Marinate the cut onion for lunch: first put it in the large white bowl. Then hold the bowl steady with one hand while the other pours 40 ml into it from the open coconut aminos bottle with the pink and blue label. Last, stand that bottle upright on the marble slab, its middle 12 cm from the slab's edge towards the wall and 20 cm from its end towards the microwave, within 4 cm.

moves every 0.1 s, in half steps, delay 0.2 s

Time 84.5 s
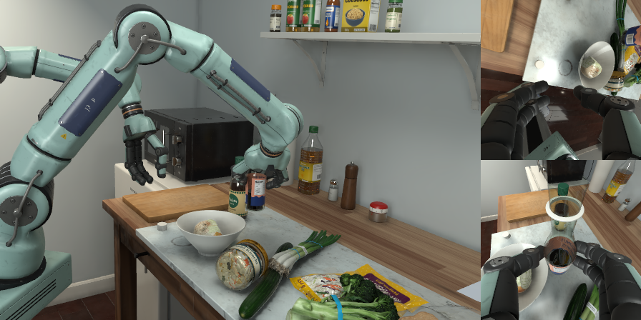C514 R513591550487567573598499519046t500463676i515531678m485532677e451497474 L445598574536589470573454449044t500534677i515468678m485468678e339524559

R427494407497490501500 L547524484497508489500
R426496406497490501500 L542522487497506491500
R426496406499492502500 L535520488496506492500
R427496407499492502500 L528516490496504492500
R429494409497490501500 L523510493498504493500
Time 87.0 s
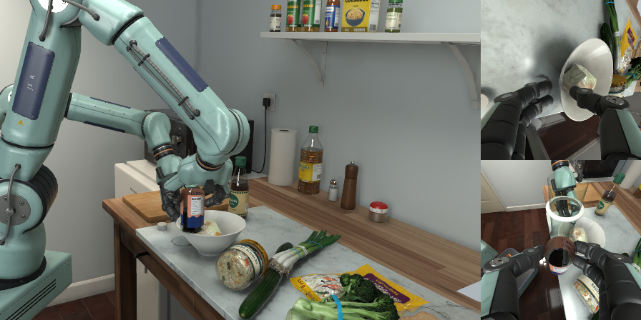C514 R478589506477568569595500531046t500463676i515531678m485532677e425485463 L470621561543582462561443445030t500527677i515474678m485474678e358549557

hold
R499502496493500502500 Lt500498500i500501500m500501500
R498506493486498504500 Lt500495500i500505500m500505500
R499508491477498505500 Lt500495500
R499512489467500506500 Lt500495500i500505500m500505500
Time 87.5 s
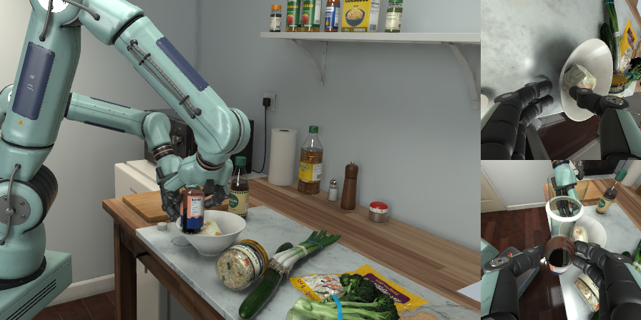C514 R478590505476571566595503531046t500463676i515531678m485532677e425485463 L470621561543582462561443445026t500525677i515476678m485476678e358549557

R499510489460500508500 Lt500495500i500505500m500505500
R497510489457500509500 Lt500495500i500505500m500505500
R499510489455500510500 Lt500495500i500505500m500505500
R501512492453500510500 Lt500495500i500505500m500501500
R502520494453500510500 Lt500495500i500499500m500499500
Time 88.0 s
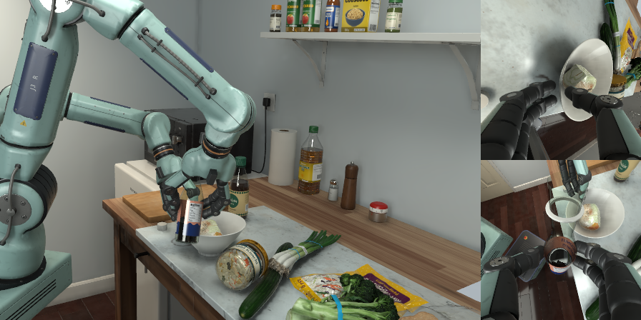C514 R477594501470588537594521527046t500463676i515531678m485532677e424485464 L470621561543582462561443445012t500517677i515483678m485482678e358549557

R501530496453500510500 Lt500495500i500499500m500499500
R501534498453500510500 Lt500495500
R501532503455500508500 Lt500499499i500504499m500503499
R500530506455500508500 Lt500497498i500507498m500506498
R501528509455500510500 Lt500494496i500509497m500508497
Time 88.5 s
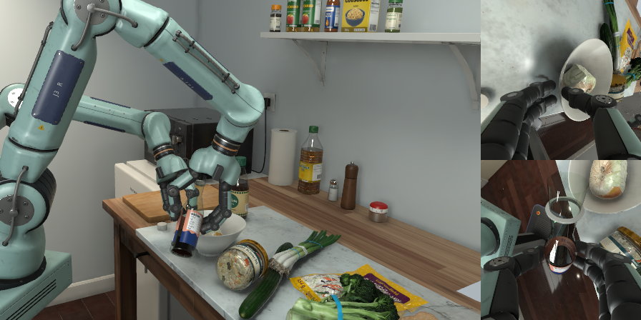C514 R478601499461592497591539514046t500463676i515531678m485532677e437489469 L470621561543582462561443445007t500512677i515482679m485481678e358549557

R501528509457500509500 Lt500492496
R500526506460500508500e570546538
R500522506464500507500
R500518506466500508500 Lt500493497
R500514506470500507500
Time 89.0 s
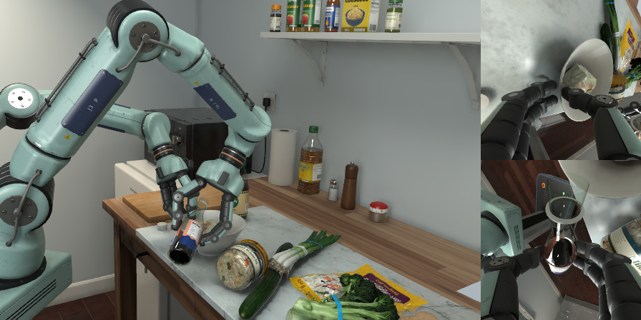C514 R478609500454581463588548497046t500463676i515531678m485532677e455500479 L470621561543582462561443445005t500512676i515484678m485483678e358549557

R500512506473500506500
R499506504477498505500
R499500502480498504500
R499498502482500503500
R501498503484500503500
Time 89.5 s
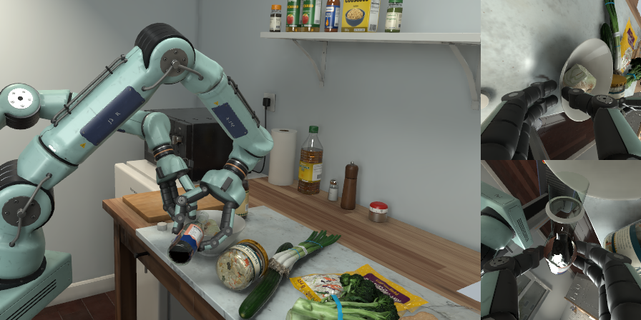C514 R478611501451566444585550484046t500463676i515531678m485532677e464510489 L470621561543582462561443445005t500512676i515484678m485483678e358549557

R499496504488500504500
R499494504489500503500
R499494502491500501500
R500494500493500502500
R500494500495500503500
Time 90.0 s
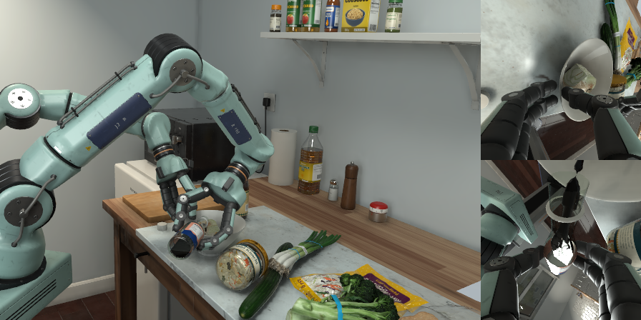C514 R478610502449559438584550479046t500463676i515531678m485532677e467514493 L470621561543582462561443445005t500512676i515484678m485483678e358549557

R499494502496500501500
hold
hold
hold
hold
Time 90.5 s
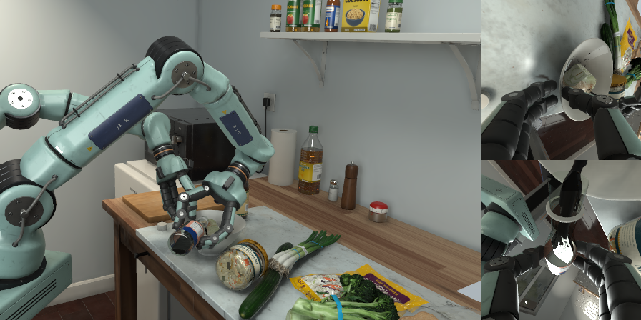C514 R478609502449557436584550478046t500463676i515531678m485532677e467514495 L470621561543582462561443445005t500512676i515484678m485483678e358549557

R500498500
hold
R499504497506500500500
R499508496513500498500
R498506493523500495500
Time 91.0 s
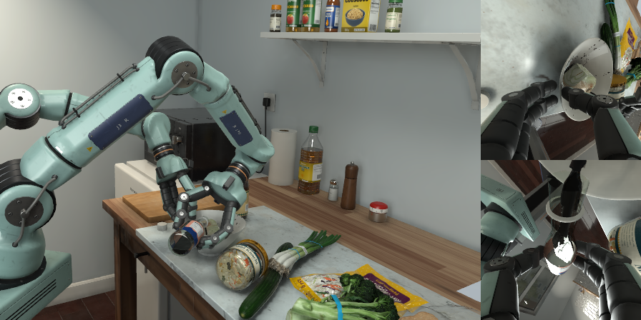C514 R478610502449559438584551479046t500463676i515531678m485532677e467514494 L470621561543582462561443445005t500512676i515484678m485483678e358549557

R498502493530500493500
R498490493537500491500
R498480493543500491500
R497470491550500489500
R497464489552502488500
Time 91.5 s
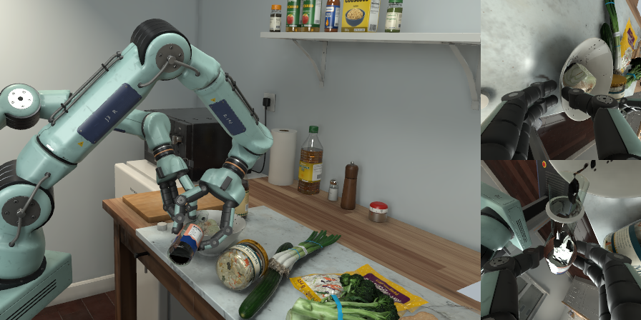C514 R478610501453577456587549494046t500463676i515531678m485532677e458503482 L470621561543582462561443445005t500512676i515484678m485484678e358549557

R497460489552502488500
R499460491554500490500
R498462493554500490500
R499460496552500490500
R501458498552500490500
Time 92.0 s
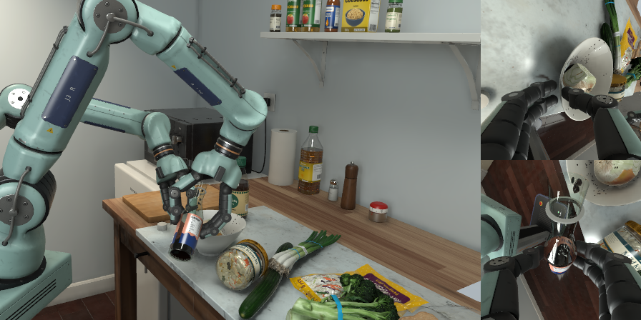C514 R478601500462593500591538515046t500463676i515531678m485532677e436489469 L470621561543582462561443445005t500512676i515484678m485484678e358549557

R499460502554500490500
R501472504554500490500
R502484507552500490500
R503488509547500490500 Li500508497
R503486511543500491500
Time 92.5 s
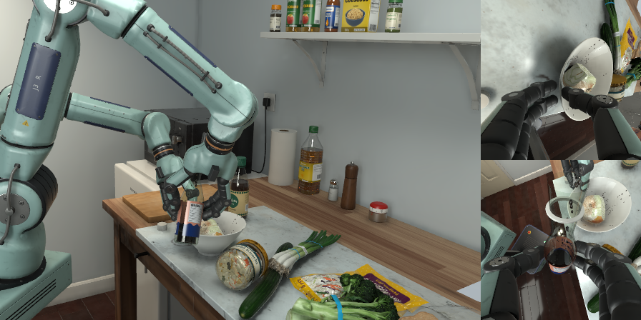C514 R478592502471585544594517529046t500463676i515531678m485532677e424485464 L470621561543582462561443445005t500512676i515484678m485484678e358549557

R501486509536502493500
R502488507530502493500
R501490504520500496500
R499492502513500498500
R499494502
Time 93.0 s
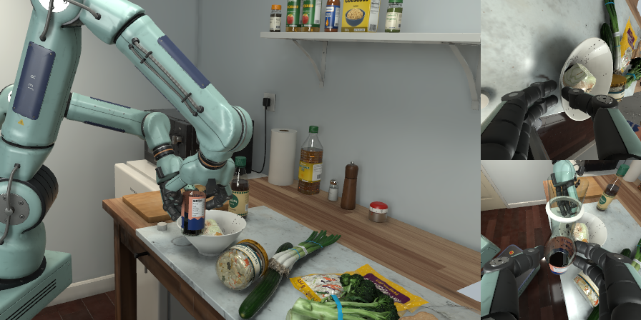C514 R479589505477570568595500531046t500463676i515531678m485532677e425485463 L470621561543582462561443445005t500512676i515484678m485484678e358549557

hold
hold
hold
hold
hold
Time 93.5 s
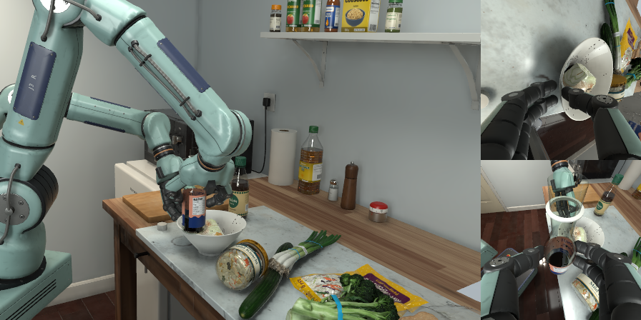C514 R479588505478568570595499531046t500463676i515531678m485532677e426485463 L470621561543582462561443445005t500512676i515484678m485484678e358549557

hold
hold
hold
hold
hold
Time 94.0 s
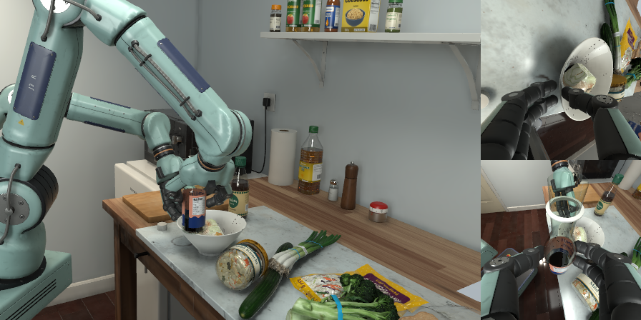C514 R479588505477568570595499531046t500463676i515531678m485532677e426485463 L470621561543582462561443445005t500512676i515484678m485484678e358549557

hold
hold
hold
hold
hold
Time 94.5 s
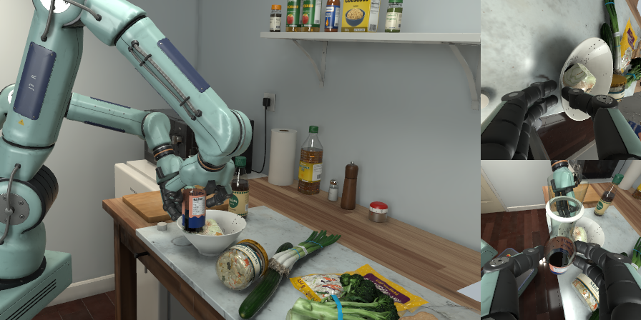C514 R479588505477568570595499531046t500463676i515531678m485532677e426485463 L470621561543582462561443445005t500512676i515484678m485484678e358549557

hold
hold
hold
hold
hold
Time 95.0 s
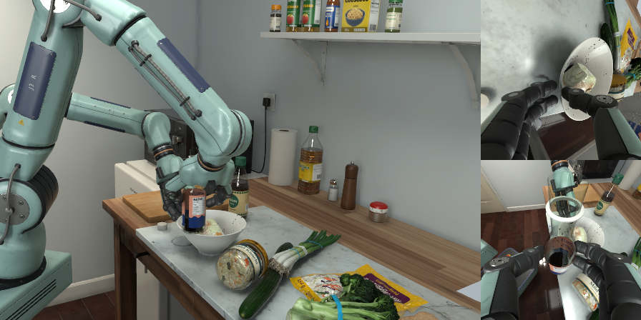C514 R479588505477568570595499531046t500463676i515531678m485532677e426485463 L470621561543582462561443445005t500512676i515484678m485484678e358549557

hold
hold
hold
hold
hold
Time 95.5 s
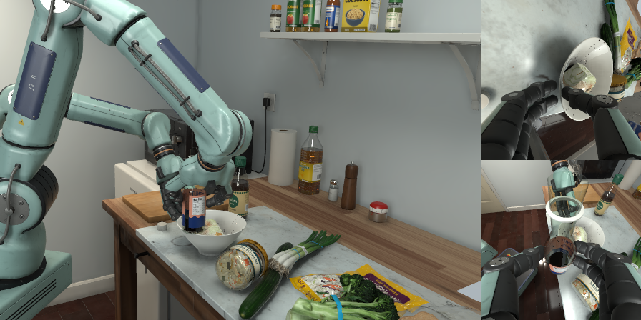C514 R479588505477568570595499531046t500463676i515531678m485532677e426485463 L470621561543582462561443445005t500512676i515484678m485484678e358549557

hold
hold
hold
hold
hold
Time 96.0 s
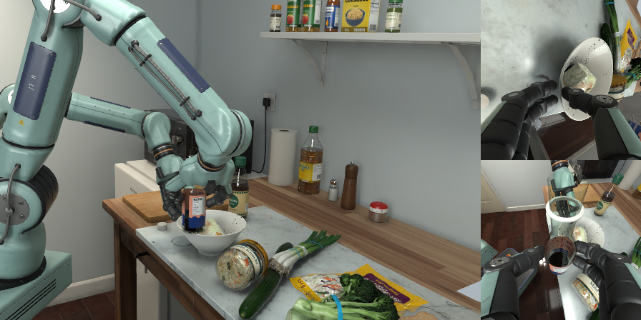C514 R479588505477568570595499531046t500463676i515531678m485532677e426485463 L470621561543582462561443445005t500512676i515484678m485484678e358549557

hold
hold
hold
hold
hold
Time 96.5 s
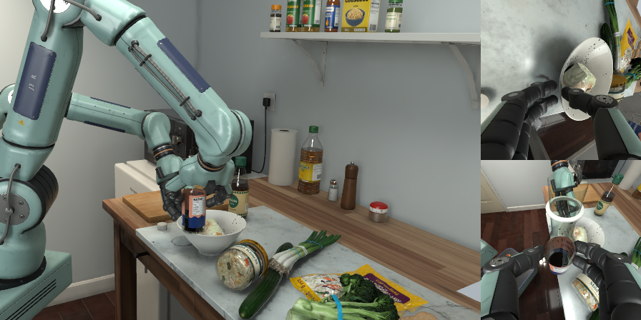C514 R479588505477568570595499531046t500463676i515531678m485532677e426485463 L470621561543582462561443445005t500512676i515484678m485484678e358549557

hold
hold
hold
hold
hold
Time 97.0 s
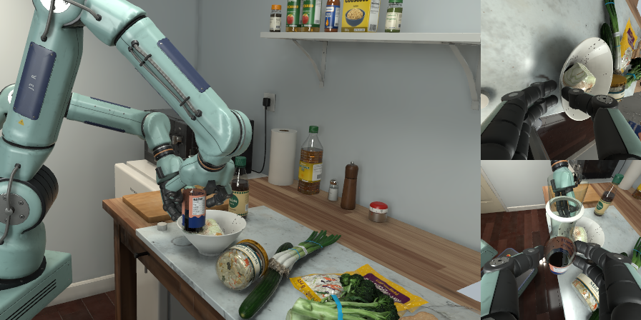C514 R479588505477568570595499531046t500463676i515531678m485532677e426485463 L470621561543582462561443445005t500512676i515484678m485484678e358549557

hold
hold
Lt500494498i500509497m500505499
hold
hold
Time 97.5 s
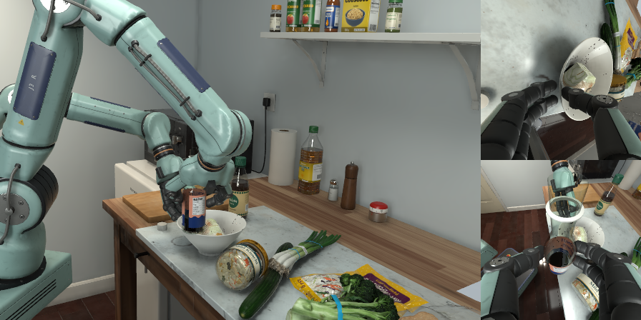C514 R479588505477568570595499531046t500463676i515531678m485532677e426485463 L470621561543582462561443445005t500512676i515484678m485484678e358549557

hold
hold
hold
hold
hold
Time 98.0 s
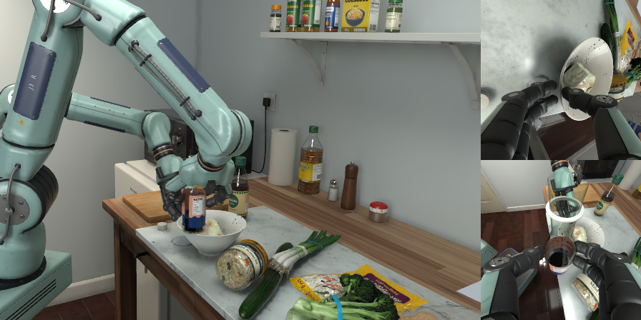C514 R479588505477568570595499531046t500463676i515531678m485532677e426485463 L470621561543582462561443445005t500512676i515484678m485484678e358549557

hold
hold
hold
hold
hold
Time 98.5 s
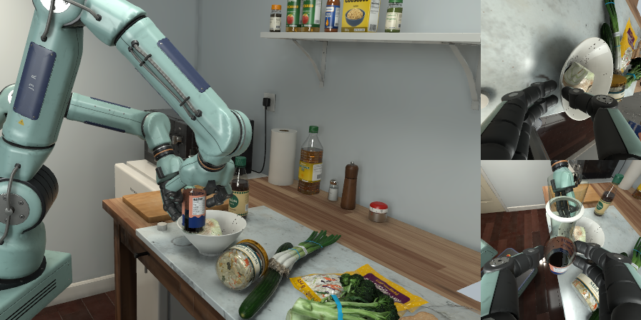C514 R479588505477568570595499531046t500463676i515531678m485532677e426485463 L470621561543582462561443445005t500512676i515484678m485484678e358549557

hold
hold
hold
hold
hold
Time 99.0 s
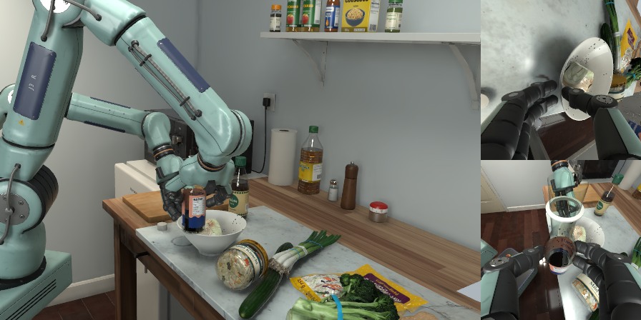C514 R479588505477568570595499531046t500463676i515531678m485532677e426485463 L470621561543582462561443445005t500512676i515484678m485484678e358549557

hold
hold
hold
hold
hold
